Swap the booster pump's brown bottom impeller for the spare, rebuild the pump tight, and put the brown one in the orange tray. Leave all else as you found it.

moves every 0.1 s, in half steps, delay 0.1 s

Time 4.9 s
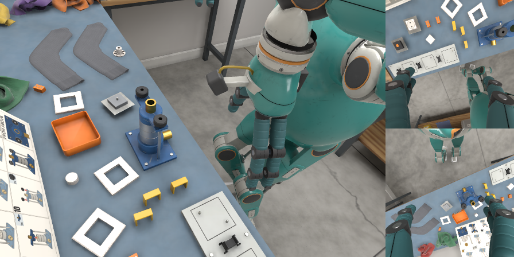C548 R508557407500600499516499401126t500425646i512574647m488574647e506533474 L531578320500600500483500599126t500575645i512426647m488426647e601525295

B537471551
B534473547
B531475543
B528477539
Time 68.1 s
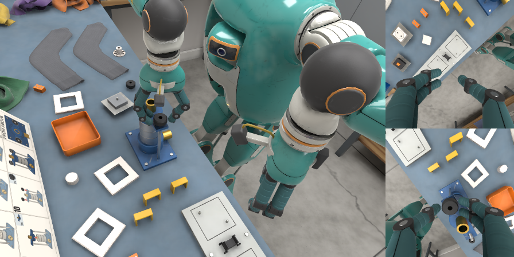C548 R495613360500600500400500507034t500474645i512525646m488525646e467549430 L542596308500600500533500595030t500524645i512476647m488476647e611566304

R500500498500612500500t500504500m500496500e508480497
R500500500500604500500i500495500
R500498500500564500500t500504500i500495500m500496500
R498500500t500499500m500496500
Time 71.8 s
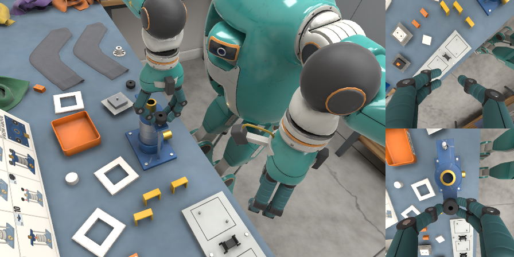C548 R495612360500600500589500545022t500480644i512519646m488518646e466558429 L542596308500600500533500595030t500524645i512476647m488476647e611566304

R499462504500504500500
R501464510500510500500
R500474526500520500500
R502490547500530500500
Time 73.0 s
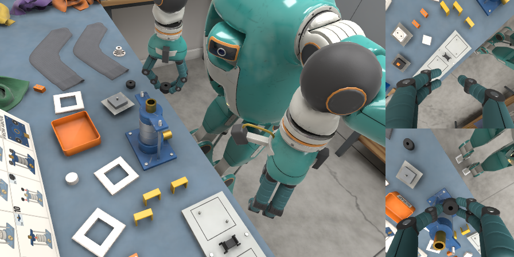C548 R496618393500600499600500491022t500480644i512519646m488518646e450560453 L542596308500600500533500595030t500524645i512476647m488476647e611566304

R501592535500536500500t500521491i500480492m500483494
R500594526500536500500
R502586516500534500500
R501570508500532500500t500523490i500479492m500482493
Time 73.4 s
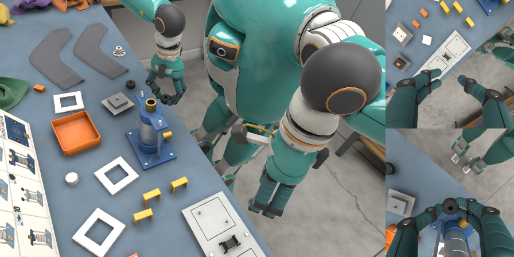C548 R496638402500600500593500464022t500480644i512519646m488519646e448572458 L542596308500600500533500595030t500524645i512476647m488476647e611566304

R500552502500522500500i500480492
R500536500500510500500t500517494i500485495m500487496
R500520500t500506499i500495499m500495499
R500510500t500499500i500501500m500501500
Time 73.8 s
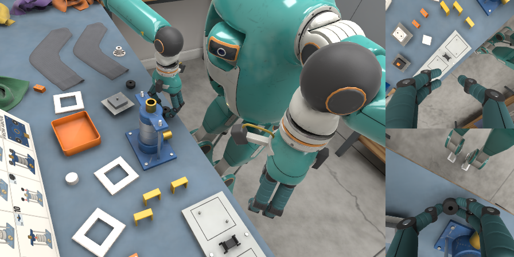C548 R497651403500600500586500449022t500480644i512519646m488519646e449580459 L542596308500600500533500595030t500524645i512476647m488476647e611566304

R500504500500500500500t500498500i500502500m500502500
Rt500497499i500503500m500503500
Rm500503500
Ri500502500
R500496500i500502500m500503500
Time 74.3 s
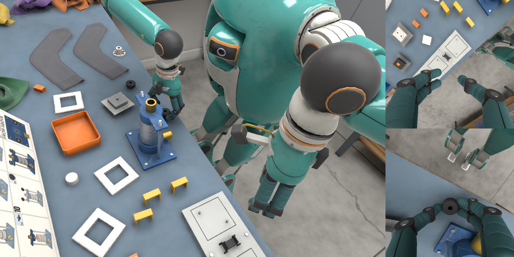C548 R497652403500600500586500449029t500476644i512522647m488522646e449581459 L542596308500600500533500595030t500524645i512476647m488476647e611566304

R500484500t500499501i500502500
R500470500t500498501i500503500m500503500
R500452498500504500500
R498436498500508500500e496454497
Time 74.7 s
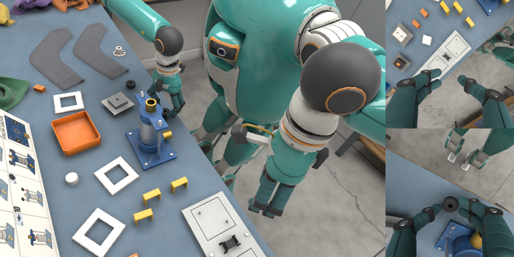C548 R497648403500600500586500449033t500475645i512524647m488524646e448579459 L542596308500600500533500595030t500524645i512476647m488476647e611566304

R497420495500514500500t500499500
R497410490500518500500
R497408481500522500500
R492410473502524500500
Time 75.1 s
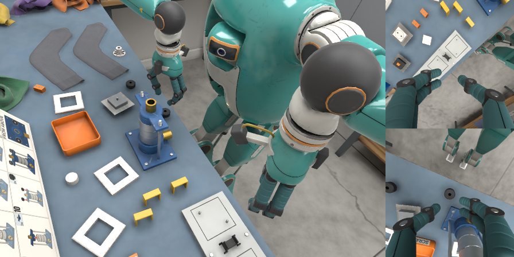C548 R496632402500600500581500441036t500473645i512526647m488526646e448568459 L542596308500600500533500595030t500524645i512476647m488476647e611566304

R489416460502522500500
R487424448500522500500
R485440433500522500500
R480454425500524500500
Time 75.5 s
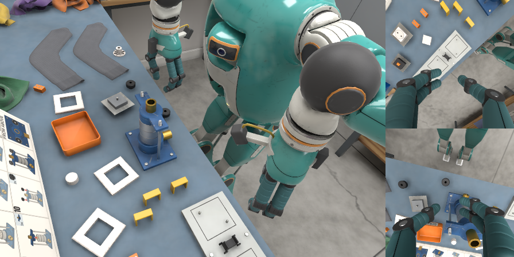C548 R494613393500600500569500428036t500473645i512526647m488526646e450558454 L542596308500600500533500595030t500524645i512476647m488476647e611566304

R482470425500524500500
R483484431500522500500
R487492448498518502500
R489496464498514502500
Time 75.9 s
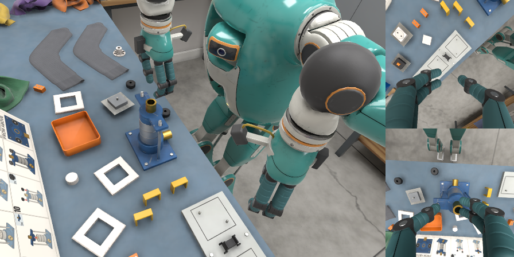C548 R490606377501600501555500417036t500473645i512526647m488526646e456554443 L542596308500600500533500595030t500524645i512476647m488476647e611566304

R493498479
R497498490
hold
hold
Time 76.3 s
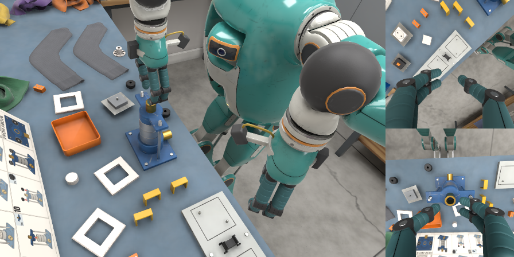C548 R488605372500600500550500413036t500473645i512526647m488526646e458553440 L542596308500600500533500595030t500524645i512476647m488476647e611566304

hold
R500510502e500498502
R500520502
R500528502
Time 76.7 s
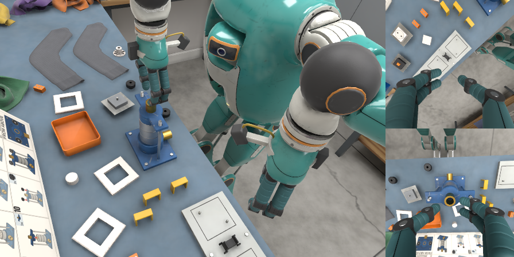C548 R488606372500600500550500413036t500473645i512526647m488526646e458553440 L542596308500600500533500595030t500524645i512476647m488476647e611566304

R500534502
R500530500
R500526500t500504500i500495500m500496500
R500516500t500511500i500488500m500488500
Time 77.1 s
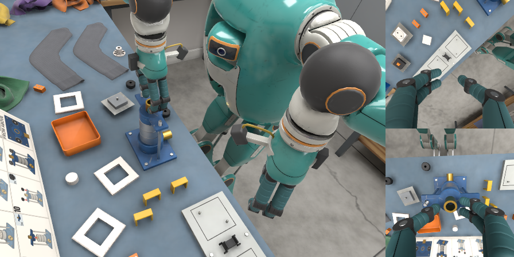C548 R488613372500600500550500413036t500473645i512526647m488526646e458556440 L542596308500600500533500595030t500524645i512476647m488476647e611566304

R500508500t500509500i500492500m500492500
Rt500508498i500493498m500493499
Rt500518492i500485494m500486495
Rt500529484i500477489m500478490
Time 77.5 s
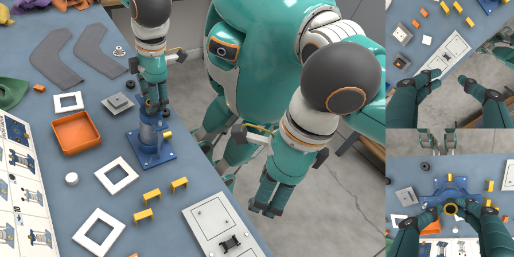C548 R488614372500600500550500413019t500481645i512518646m488517646e457558440 L542596308500600500533500595030t500524645i512476647m488476647e611566304

R500500500t500530483i500475489m500477489
R500496500t500530483i500475489m500477489
R500484500
R500466500
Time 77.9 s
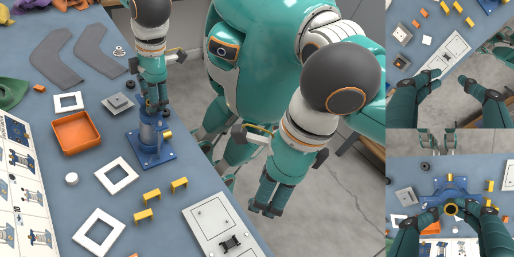C548 R488614372500600500550500414015t500484644i512516646m488515645e457558440 L542596308500600500533500595030t500524645i512476647m488476647e611566304

R500448500m500477489
R502442500500502500500
R499448506500504500500
R498458514500506500500
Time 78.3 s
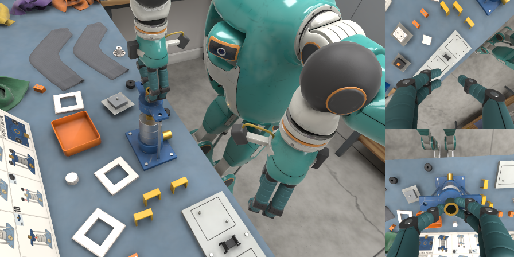C548 R488604372500600500549500413015t500484644i512517646m488515645e458553440 L542596308500600500533500595030t500524645i512476647m488476647e611566304

R496472532500512500500e488480527
R495488552500516500500e478486543
R492504572500518500500e467498560
R490516587500518498500e464508572
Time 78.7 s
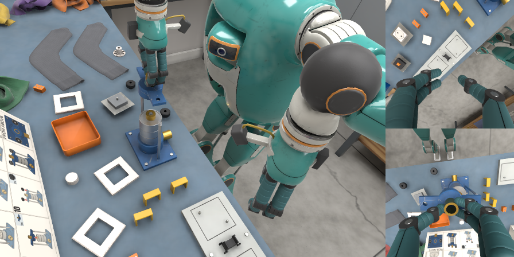C548 R487600381500600500541500409015t500484644i512517646m488515645e455549446 L542596308500600500533500595030t500524645i512476647m488476647e611566304

R489528591502518498500e465514578
R490538587502518500500e471516577
R491554581502518500500e474528573
R492564574500518500500t500529484i500474488e478534568
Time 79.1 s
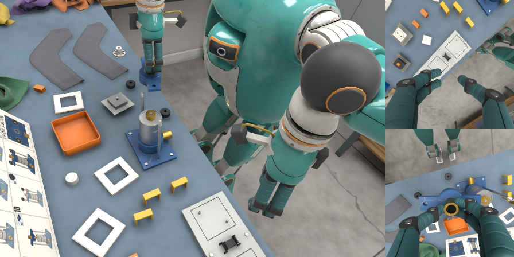C548 R485607400500600500528500404015t500484644i512517646m488515645e448552463 L542596308500600500533500595030t500524645i512476647m488476647e611566304

R493576562500518500500e484540556
R495580550500518500500e490544545
R497586536502518498500e492550529
R497590524502518498500e495552520
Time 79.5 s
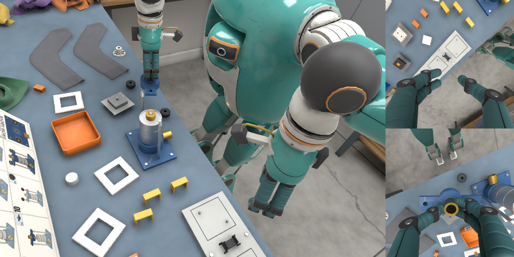C548 R484625413500600500514500401015t500484644i512517646m488515645e444561476 L542596308500600500533500595030t500524645i512476647m488476647e611566304

R498580514500516500500
R499564506498516502500
R502548502500510500500
R502534500500504500500t500522489i500480491m500482492
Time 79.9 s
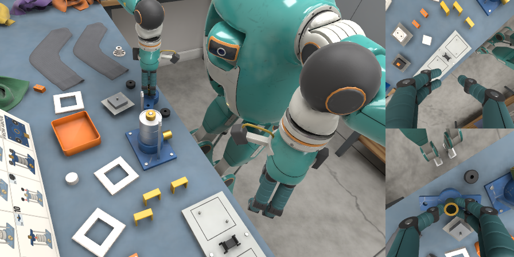C548 R483642416500600500502500400015t500484644i512517646m488515645e444572479 L542596308500600500533500595030t500524645i512476647m488476647e611566304

R500518500500502500500t500508497i500493498m500494498
R500508500t500499500i500501500m500501500
Rt500498500i500502500m500502500
Rt500498500i500504500m500503500
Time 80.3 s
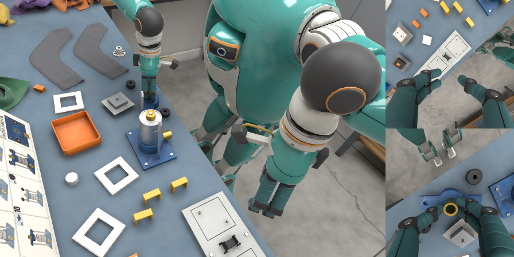C548 R483645416500600500501500400019t500482644i512518646m488517646e444575478 L542596308500600500533500595030t500524645i512476647m488476647e611566304

Rt500497500i500504500m500504500
Rt500494500i500506500m500507500
Rt500494500
Rt500496501m500504501
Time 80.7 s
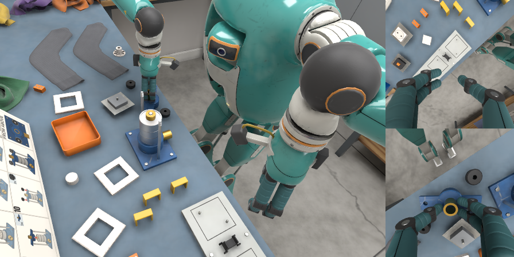C548 R484645416500600500501500400028t500477644i512523646m488522646e444575478 L542596308500600500533500595030t500524645i512476647m488476647e611566304

R500496500m500502501
R500484500
R500468500t500499500
R500456500500504500500t500506499i500495499m500494499
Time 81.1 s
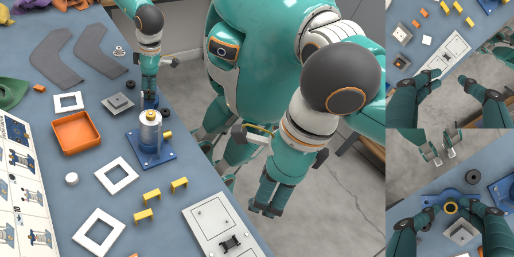C548 R484643416500600500501500400034t500474645i512525646m488525647e444574478 L542596308500600500533500595030t500524645i512476647m488476647e611566304

R500448500500510500500t500501500i500499500m500499500
R499444496500520500500t500510497i500493498m500492498
R501442490500530500500t500499501i500501501m500501501
R502442484500534500500i500501501
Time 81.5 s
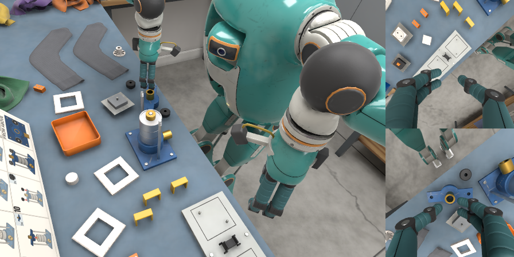C548 R484631415500600500490500401024t500480644i512521645m488520646e444568479 L542596308500600500533500595030t500524645i512476647m488476647e611566304

R503444478500534500500m500503501e505460477
R504448470502534500500
R503452462500534500500t500499500
R504456456500534500500
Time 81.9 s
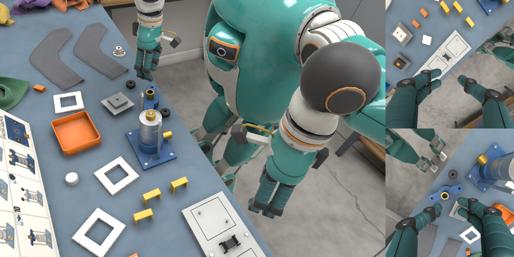C548 R484619410500600500464500407029t500476646i512523647m488523647e445560474 L542596308500600500533500595030t500524645i512476647m488476647e611566304

R505464450500536500500
R506470446500536500500
R508476443500534500500
R508482441500534500500
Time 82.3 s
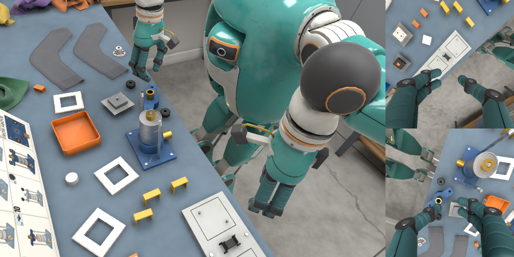C548 R485612398501600500440501420030t500476646i512523647m488523647e447555464 L542596308500600500533500595030t500524645i512476647m488476647e611566304

R506486440500534502500
R506490440500534502500
R508494443498534500500
R508498447498534500500
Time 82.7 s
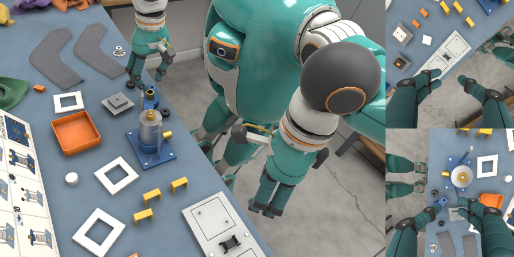C548 R487609385500600501422500438030t500476646i512523647m488523647e452553452 L542596308500600500533500595030t500524645i512476647m488476647e611566304

R505500452500536500500
R504500460500536502500
R505500466498532502500
R504504474498528500500e513492482
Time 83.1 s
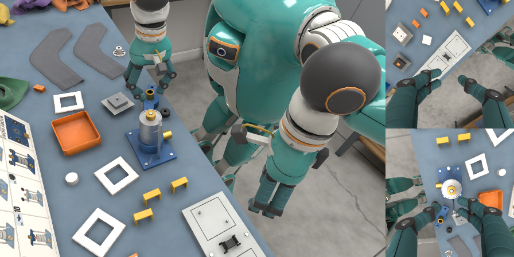C548 R488609375500600500408500461030t500476646i512523647m488523647e456552444 L542596308500600500533500595030t500524645i512476647m488476647e611566304

R501506482500522500500e510494487
R501504490
R501504496
hold
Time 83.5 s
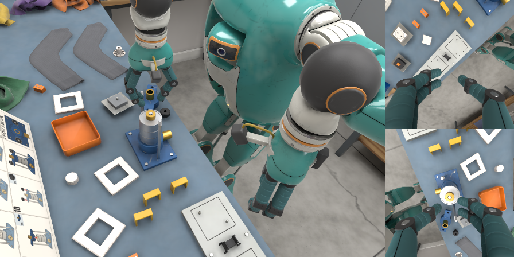C548 R489610372500600500404500473030t500476646i512523647m488523647e458551440 L542596308500600500533500595030t500524645i512476647m488476647e611566304

hold
R500502500
R502510500
R504524501500502500500
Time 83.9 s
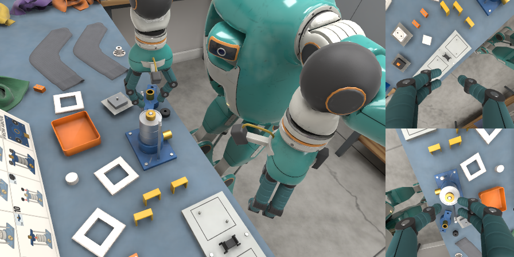C548 R488610372500600500404500473030t500476646i512523647m488523647e458552440 L542596308500600500533500595030t500524645i512476647m488476647e611566304

R502536500
R500544500
R500542502
R500534500t500504500i500495500m500495500
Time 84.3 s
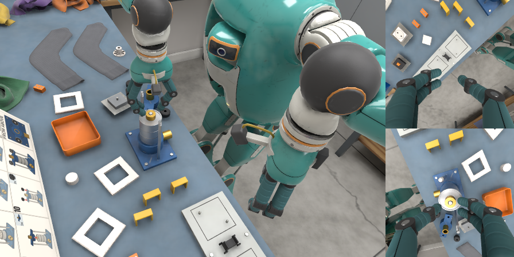C548 R489619372500600500404500474030t500476646i512523647m488523647e458556440 L542596308500600500533500595030t500524645i512476647m488476647e611566304

R500522500t500505500m500494500
R500510500t500505500i500494500
Rt500505500i500495500m500495500
Rt500504499i500497499m500497499
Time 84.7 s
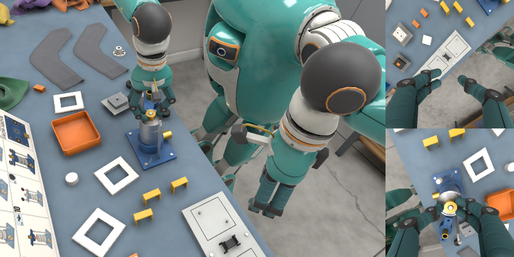C548 R489623372500600500404500474020t500481646i512518647m488518647e458559440 L542596308500600500533500595030t500524645i512476647m488476647e611566304

Rt500516493i500488495m500488495
Rt500526486i500479490m500479490
R500500500500492500500t500527485i500478490m500479490
R500500500500456500500m500479491
R498498500500418500500t500528484i500477489m500477490
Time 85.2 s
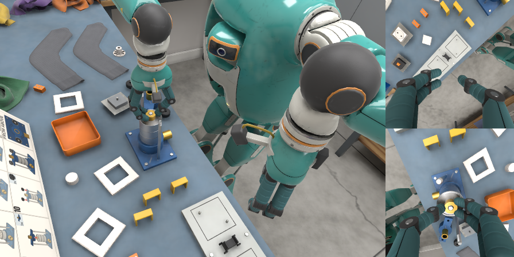C548 R489623372500600500404500471014t500484644i512516646m488515646e458559440 L542596308500600500533500595030t500524645i512476647m488476647e611566304

R498498500500398498500t500529483i500476489m500477489e498502502
R498498500500396498500
R498498500500396500500
R498498498500396500500
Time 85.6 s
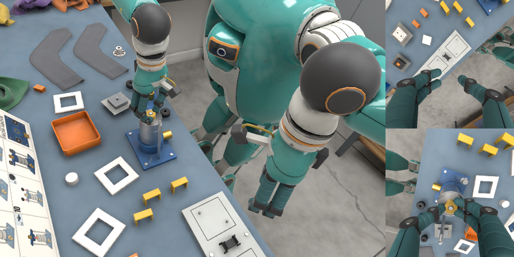C548 R489623372500600500444500417014t500484644i512515646m488514646e457560440 L542596308500600500533500595030t500524645i512476647m488476647e611566304

R498498498500394498500e500500500
R498498498500394498500
R498498498500396500500
R498498498500396500500
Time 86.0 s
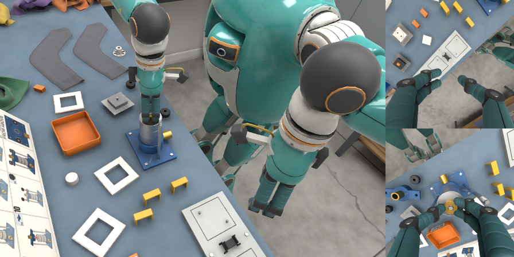C548 R488623372500600500520500402014t500484644i512515646m488514645e457561440 L542596308500600500533500595030t500524645i512476647m488476647e611566304

R501498496500396500500e502500498
R501498496500394500500
R501498496500394500500
R501498496500396498500
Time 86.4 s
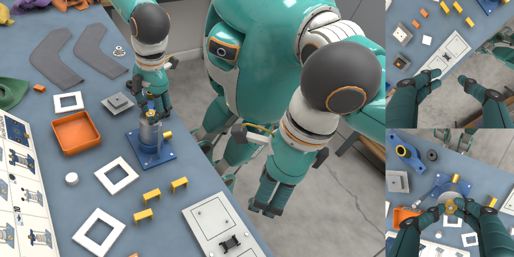C548 R488623372500600500584500445014t500484644i512515646m488514645e457562440 L542596308500600500533500595030t500524645i512476647m488476647e611566304

R503498496500396500500e502498498
R503498496500396500500
R502498498500394500500
R502498498500394500500
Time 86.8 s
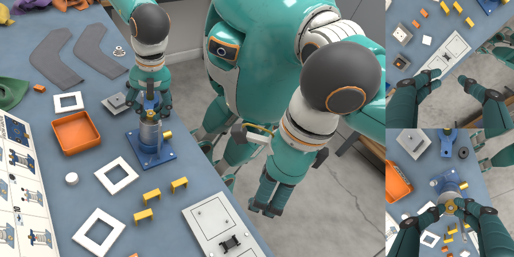C548 R488623371500600500598500520014t500484644i512515646m488514645e457563439 L542596308500600500533500595030t500524645i512476647m488476647e611566304

R504498499500396500500e500498498
R504498499500394500500
R504498501500394500500
R504498501500396500500t500523488i500481492m500482492
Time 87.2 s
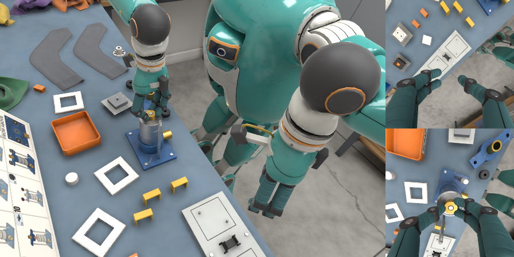C548 R488623371500600500554500584014t500484644i512515646m488514645e457564439 L542596308500600500533500595030t500524645i512476647m488476647e611566304

R502498500500396500500t500508497i500493498m500494498e500498502
R502498500500410498500t500499500i500501500m500501500
R502498500500486500500t500498500i500502500m500502500
R500500500498566500500t500497500i500503500m500503500
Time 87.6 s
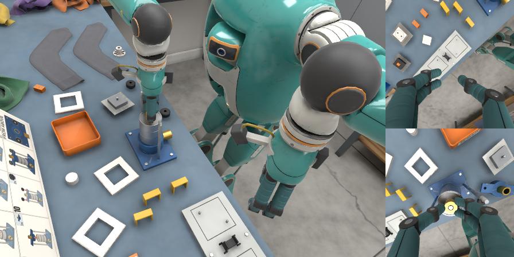C548 R489622371500600500483500599016t500483644i512517646m488515646e458564439 L542596308500600500533500595030t500524645i512476647m488476647e611566304

R498500500500602500500e500494502
R498500500500610500500
R498500500500610500500m500501500
R498502502500610500500i500501500m500502500
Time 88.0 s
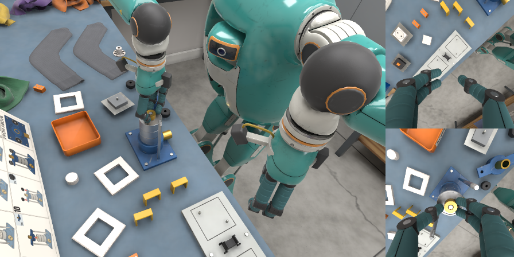C548 R489622371500600500545500589022t500480644i512519646m488518646e458564439 L542596308500600500533500595030t500524645i512476647m488476647e611566304

R498500502500612500500t500499500e500492500
R500500500500612500500t500498500i500501500m500502500
R500498502502610500500t500498501i500501500
R500500502502610500500i500501500m500501501
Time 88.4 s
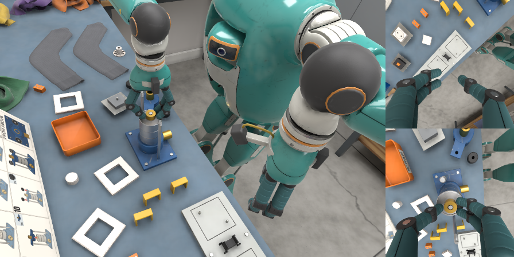C548 R488622371500600500597500526024t500479644i512520646m488520646e457563440 L542596308500600500533500595030t500524645i512476647m488476647e611566304

R500500502500610500500t500499501
R500500502500610502500m500501500e500492502
R500500502500610502500
R500498500500612500500
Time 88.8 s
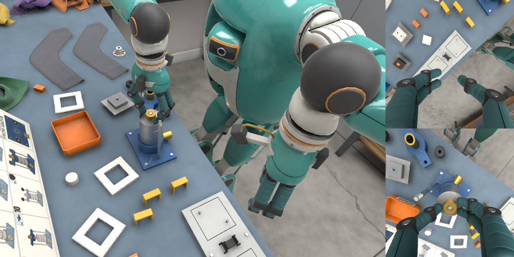C548 R488622372500600500585500447027t500478646i512521646m488521647e457562440 L542596308500600500533500595030t500524645i512476647m488476647e611566304

R500500500500612500500e500494500
R502500500500612500500
R502500500500610500500
R500500500500610500500e500492500
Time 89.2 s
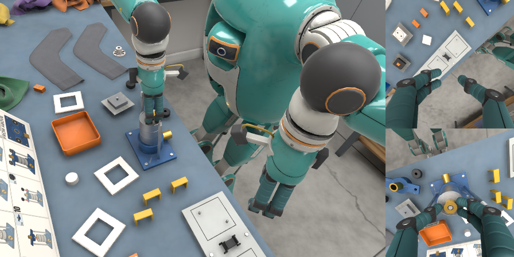C548 R489622372500600500516500401027t500478646i512520646m488521646e457561440 L542596308500600500533500595030t500524645i512476647m488476647e611566304

R500500500500610500500
R502500500500610500500
R502500498500612500500
R502500498500612500500e502488498
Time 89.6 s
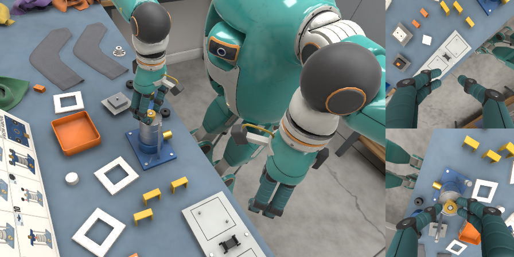C548 R489622372500600500439500421027t500478646i512521646m488521646e457560440 L542596308500600500533500595030t500524645i512476647m488476647e611566304

R500500498500610500500
R500500500500610502500
R500500498500612500500
R500500498500612500500t500504500i500497500m500497500e502488498
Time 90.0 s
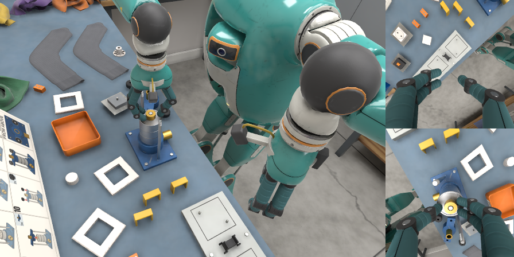C548 R489622372500600500400500493027t500478646i512521646m488521646e458558440 L542596308500600500533500595030t500524645i512476647m488476647e611566304

R498500498500610500500t500505500i500496500m500496500
R498498500500602500500t500505500i500496500
R500500500500564500500t500504500i500496500m500496500
R500500500t500501499i500501500m500501500
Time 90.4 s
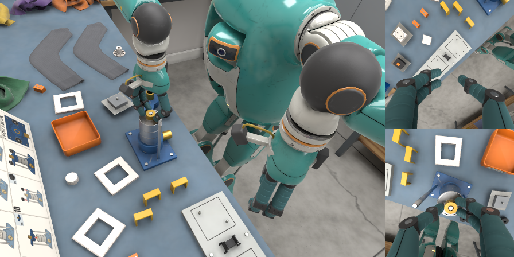C548 R489622371500600500426500568020t500481646i512518646m488519646e458556439 L542596308500600500533500595030t500524645i512476647m488476647e611566304

R500500500500504500500t500512495i500492497m500492497
Rt500522489i500484493m500484493
Rt500529484i500478490m500478490
R500498500500492500500i500478491m500479491
